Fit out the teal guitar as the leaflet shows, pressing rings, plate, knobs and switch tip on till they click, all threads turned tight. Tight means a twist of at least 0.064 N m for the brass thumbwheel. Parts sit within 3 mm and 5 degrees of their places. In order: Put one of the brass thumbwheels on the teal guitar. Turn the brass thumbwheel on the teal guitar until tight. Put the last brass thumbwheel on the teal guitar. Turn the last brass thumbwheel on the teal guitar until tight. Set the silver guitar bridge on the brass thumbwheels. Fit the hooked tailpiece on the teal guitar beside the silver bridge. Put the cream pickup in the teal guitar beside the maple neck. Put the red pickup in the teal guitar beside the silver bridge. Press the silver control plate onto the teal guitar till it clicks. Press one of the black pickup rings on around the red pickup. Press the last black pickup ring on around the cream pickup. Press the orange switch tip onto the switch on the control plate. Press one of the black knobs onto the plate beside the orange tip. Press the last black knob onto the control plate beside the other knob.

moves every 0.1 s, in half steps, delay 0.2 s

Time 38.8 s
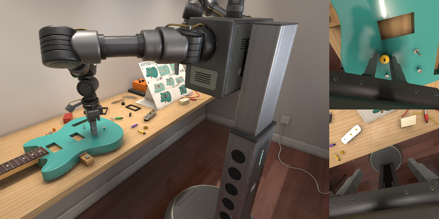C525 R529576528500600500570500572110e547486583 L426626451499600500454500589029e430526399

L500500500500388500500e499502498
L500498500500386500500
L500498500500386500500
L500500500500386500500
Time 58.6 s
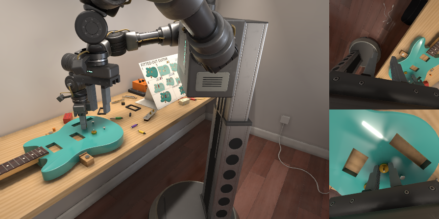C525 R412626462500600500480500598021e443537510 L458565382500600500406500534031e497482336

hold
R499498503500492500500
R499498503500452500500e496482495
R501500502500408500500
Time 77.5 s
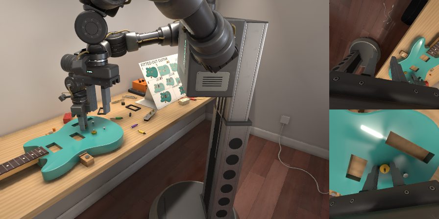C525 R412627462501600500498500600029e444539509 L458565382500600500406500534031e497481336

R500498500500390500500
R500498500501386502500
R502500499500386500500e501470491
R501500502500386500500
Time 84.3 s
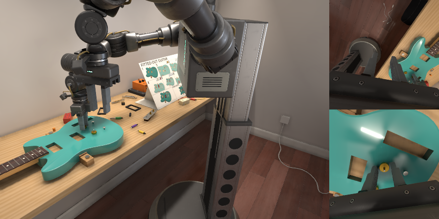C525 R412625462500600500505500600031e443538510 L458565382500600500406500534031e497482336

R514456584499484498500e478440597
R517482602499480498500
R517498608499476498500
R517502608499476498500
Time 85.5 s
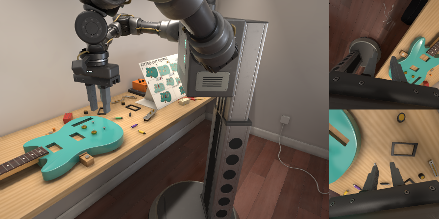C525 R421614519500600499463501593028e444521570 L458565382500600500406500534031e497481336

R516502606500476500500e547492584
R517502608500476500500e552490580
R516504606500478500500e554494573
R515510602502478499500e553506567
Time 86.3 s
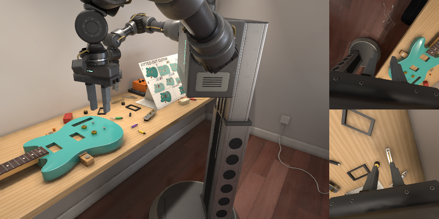C525 R428617563500600500435500576028e464521603 L458564382500600500406500534031e497481336

R500524500
hold
R499500498
hold
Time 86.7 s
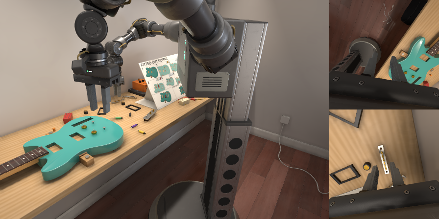C525 R429628568500600499432501574028e466528605 L458565382500600500406500534031e497482336

R500502500
R500514500
R500528500
R500538500
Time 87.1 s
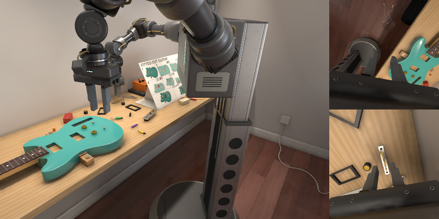C525 R429628568500600499432501574028e466528605 L458565382500600500406500534031e497482336

R500538500
R503534501
R500526500501500502500
R500514500
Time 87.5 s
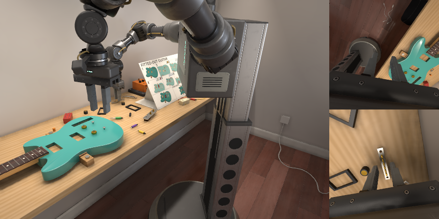C525 R429635568500600500432501574028e465532604 L458565382500600500406500534031e497482336

hold
hold
R500500500500500500479
hold
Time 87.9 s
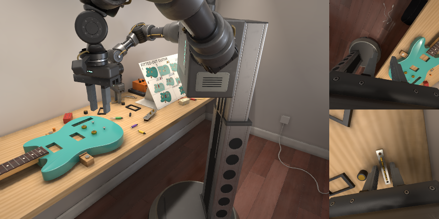C525 R429639568500600500432500574028e464534603 L458565382500600500406500534031e497482336

hold
R502500499
hold
hold
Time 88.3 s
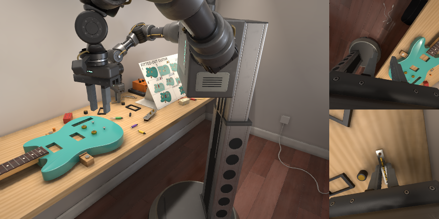C525 R429639568500600500432500574013e464534603 L458565382500600500406500534031e497482336

R500500500
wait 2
R500478500
R500450500e502466506
R499420496500498500500e505446509
R500402485500494500500
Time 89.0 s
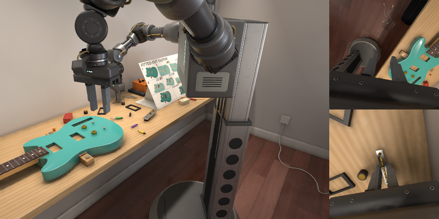C525 R429637568500600500432500574013e465534604 L458565382500600500406500534031e497482336

R497408457502482499500
R494432427501468497500
R492462402501456497500
R491486390500450500500
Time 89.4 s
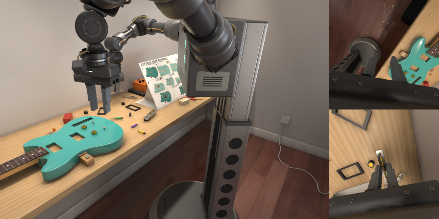C525 R428619564499600500428499569013e465522604 L459565382500600500406500534031e497481336

R491498385500448500500e442490415
R492500387500448500500e445490406
R491498385500448500500e451494402
R489498386498448501500e457498404
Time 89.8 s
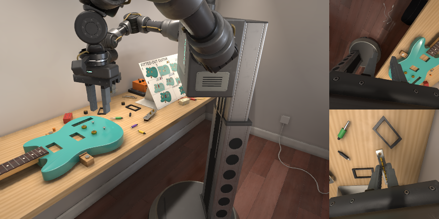C525 R426614541500600500408500540013e453519589 L458565382500600500406500534031e497481336

R489498384498448501500e462498399
R492500387500450500500e468496399
R492502387500448500500e475498393
R492500387498448501500e482498390
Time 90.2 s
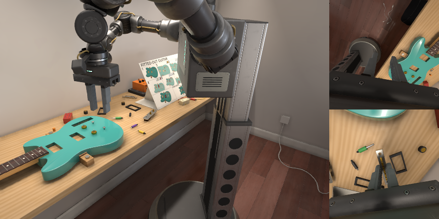C525 R424614516500600500400500502013e443518567 L458565382500600500406500534031e497481337

R491498385498448501500
R491498385500450500500
R491500385500448500500
R490500388498448501500
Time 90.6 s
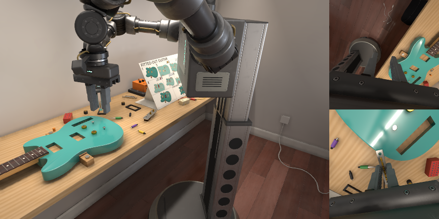C525 R422614492500600500407500464013e439517544 L458565382500600500406500534031e497481337

R491500390499450503500
R490502396501454502500
R494516428500468500500
R497528463498482501500
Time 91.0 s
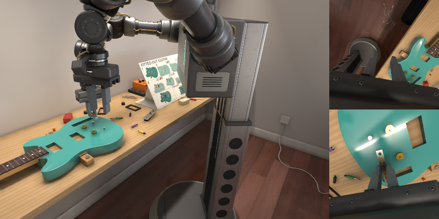C525 R420614467500600500427500431013e441518519 L458565382500600500406500534031e497481337

R498522488
hold
hold
hold
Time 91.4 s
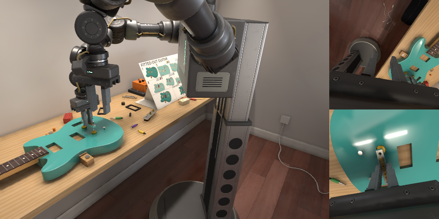C525 R419618457500600500440500420013e444522507 L458565381500600500406500534031e497482336

hold
hold
R500508500
R500518500
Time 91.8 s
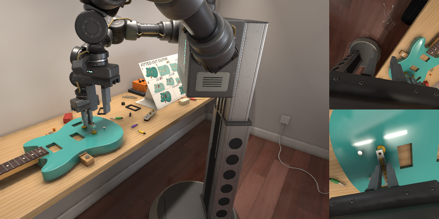C525 R419618457500600500440500420013e444522507 L458565382500600500406500534031e497481336

R500522500
R499520498
R500516500e502504493
R500512500e502502493 Le500500500
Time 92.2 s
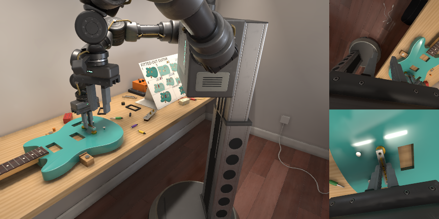C525 R419622457500600500440500420013e444524506 L458565382500600500406500534031e497482336

hold
R500502500501500502500
hold
hold
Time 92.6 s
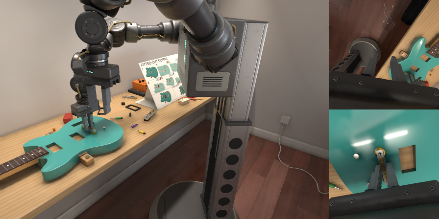C525 R419624457500600500440500420013e444525505 L459565382500600500406500534031e497482336

R500502500500500500511
hold
hold
hold
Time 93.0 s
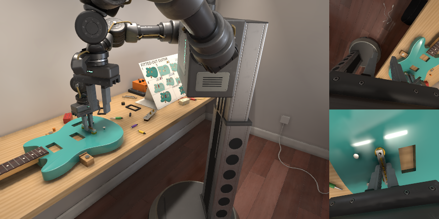C525 R419624456500600500440500420020e444525505 L458565382500600500406500534031e497481336

R501496502
R501478504
R500458508500498500508
R506444534503496501500
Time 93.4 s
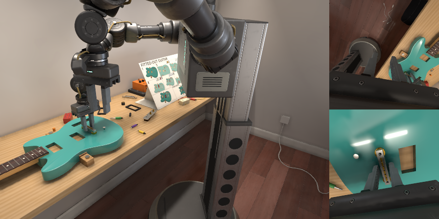C525 R419624457500600500440500420024e444525505 L458565382500600500406500534031e497482336

R513444561503494501500
R517466587501492502500
R518490603501490502500
R521500609502488499500e489480598
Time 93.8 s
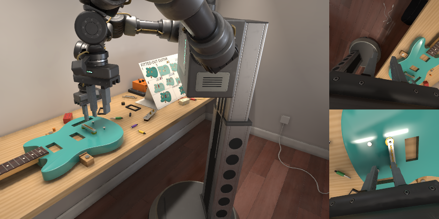C525 R421613466499600501442500418032e442516514 L458565381500600500406500534031e497482336

R521500607503488501500e495480598
R521502607503490501500e500484594
R521502607503490501500e505486597
R521500607501490502500e511488595
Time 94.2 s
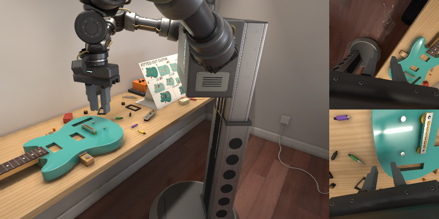C525 R425613489497600502450500414032e439511536 L458565382500600500406500534031e497482336

R521502607501488502500e516490598
R521502607503488501500e521490594
R521502607503490501500e527506600
R521502607501490502500e535520613
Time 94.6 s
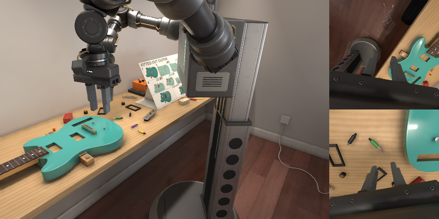C525 R430613512495600502457500410032e442509557 L458565382500600500406500534031e497482336

R521502607501488502500
R521502607501488504500e551516603
R521502609503490503500e561522607
R521500607503490501500e568518602
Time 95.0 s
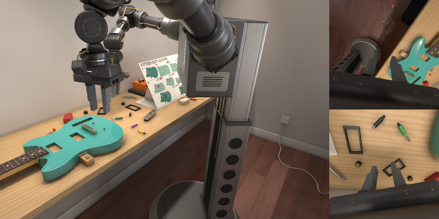C525 R434613535493600502465499406032e449511580 L458565382500600500406500534031e497481336

R521500607501490502500e573508592
R519502607501488504500e584518593
R521504607501488504500e590530587
R521504607503490501500
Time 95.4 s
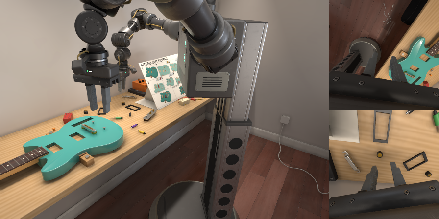C525 R439614558491600502472500404032e464514602 L458565382500600500406500534031e497482336

R518508603503490501500
R516534585501492504500
R512558565501494504500e552542532
R508560539501496502500e524538516
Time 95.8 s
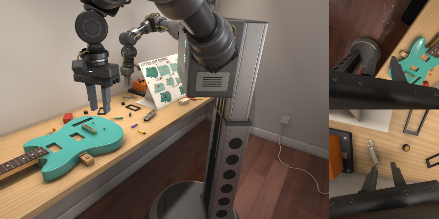C525 R443616580489599502480500402032e484519619 L458565382500600500406500534031e497482336

R502548514500498500500e503526503
R498526501
hold
hold
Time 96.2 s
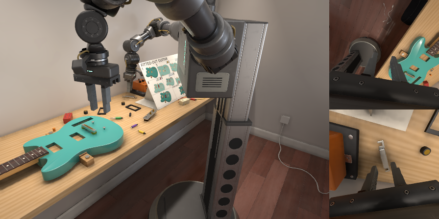C525 R445627587488599502483500402032e490527623 L458565382500600500406500534031e497482336

hold
R501516497
R501532497
R501538497
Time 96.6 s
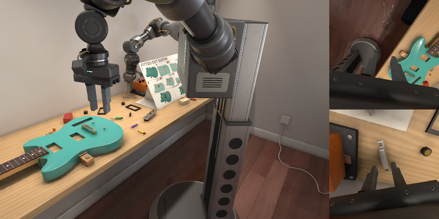C525 R445628587488599502482500402032e490527623 L458565382500600500406500534031e497482337

R502538499
R502534499
R502526499
R500516500
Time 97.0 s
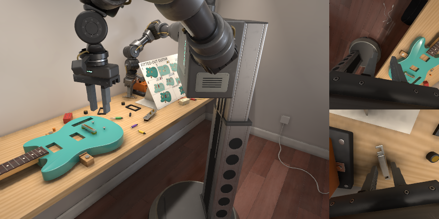C525 R445636587488599502482500402032e488531622 L458565382500600500406500534031e497482337

hold
hold
R500500500500500500477
hold
hold
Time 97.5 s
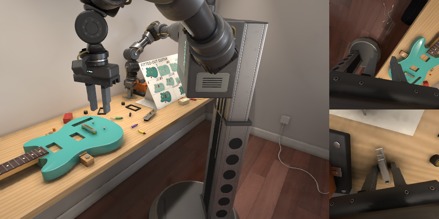C525 R445639587488599502482500402032e487532621 L458565382500600500406500534031e497482337

hold
hold
hold
R500478500
R500452500
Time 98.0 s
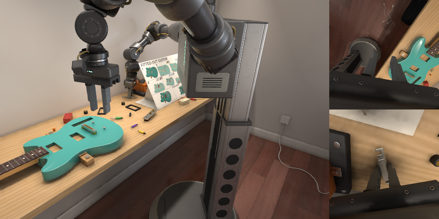C525 R445639587488599502482500402017e487532621 L458565382500600500406500534031e497482337

R499422496500498500500
R500406487500494500500
R496410461500476500500e492456494
R491428432501456497500e462460478
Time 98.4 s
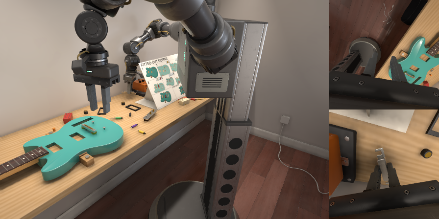C525 R445627586487599502484500401017e490529623 L458565382500600500406500534031e497482337

R485458406501440497500e438474463
R483484392500430500500e426488450
R484496388500428500500e422490445
R486498387498426501500e421494435
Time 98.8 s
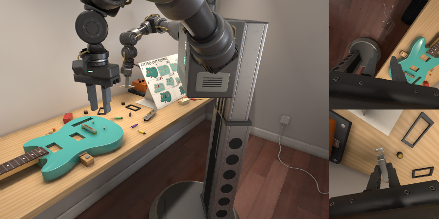C525 R443614571488599498519500402017e484521619 L458565382500600500406500534031e497482337

R486500389498428501500e423492428
R486500389498428501500
R486500389500428500500
R486500389500428500500
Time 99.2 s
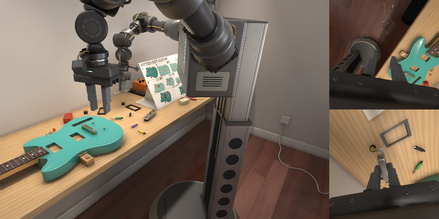C525 R439614546491599492568500426017e466519605 L458565382500600500406500534031e497481336

R484498388500428500500
R486498389500428500500
R489498390498428501500e453492395
R487498391498428501500
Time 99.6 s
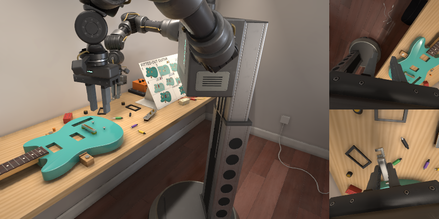C525 R436614522497599489596500472017e451519586 L458565382500600500406500534031e497481336

R485498392500428500500
R486498389500426500500
R487500391500426500500
R487500393500428500500
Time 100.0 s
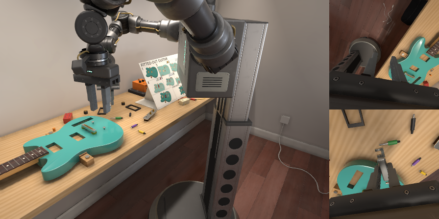C525 R433614498503599489597500526017e442518563 L458565382500600500406500534031e497482337

R487508397498432501500
R488518407498438501500
R492532442500458500500
R497538476501482502500
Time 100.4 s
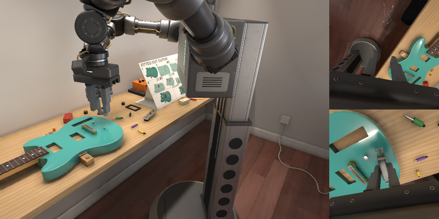C525 R430615476509599491571500571017e439517537 L458565382500600500406500534031e497482337

R499526496
R501508502498500501500
hold
R500498500
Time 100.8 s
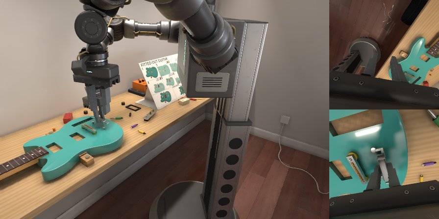C525 R429621470510599493560500580017e439521526 L458565382500600500406500534031e497482336

R500500500
R498508501
R499516503
R501518502
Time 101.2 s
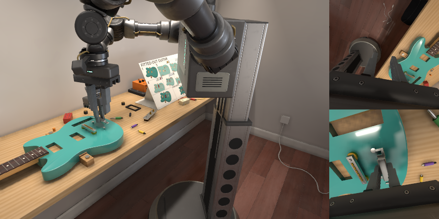C525 R429622470510599493560500580017e439522526 L458565382500600500406500534031e497482337

R501518502
R500514500
R500512500
hold
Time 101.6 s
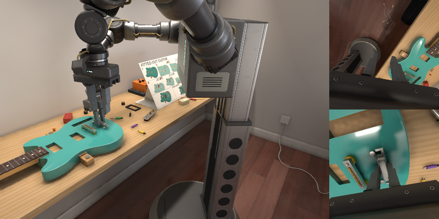C525 R429626470510599493560500580017e439524526 L458565382500600500406500534031e497482336

hold
R494500495
R490500488
R489500485
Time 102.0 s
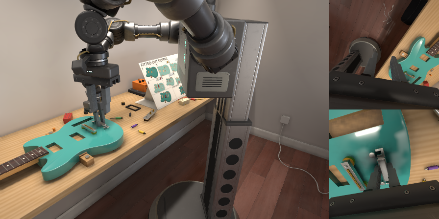C525 R428627470510599493560500580017e439526525 L458565382500600500406500534031e497482336

R491500486
R495500491
hold
hold
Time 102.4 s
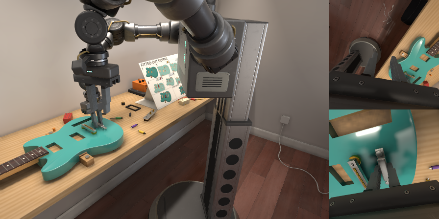C525 R426627467510599493560500580017e440526522 L458565382500600500406500534031e497482336

hold
R498500501500500500511 L500508519500486500540
R498496501 L501520542500468500540
R498478501 L500530567500450500540
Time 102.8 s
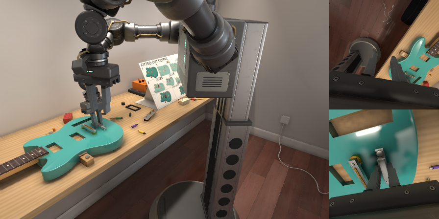C525 R426627467510599493560500580017e440526522 L458565382500600500405500532031e497482336

R500456506 L500538588500438500538
R504432520500502500500 L501542598500430500500e421494569
R512418538501502502500 L502544600501426502500e420496580
R517420562501502502500 L502544600501426502500e420504586
